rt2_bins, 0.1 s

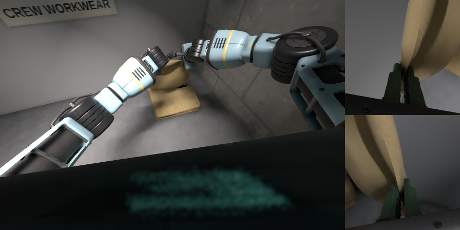R 741 -162 1036, 77 14 -62, 61 9 79, 8. L 712 10 1033, 77 14 -62, -61 -10 -79, 7. Base. Head -9 54. Camera 100 -11 1421, 58 -9 -81, -15 -99 0

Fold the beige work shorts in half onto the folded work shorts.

0 127 128 124 128 130 128 245 127 128 124 127 130 128 246 128 128 128 128 128
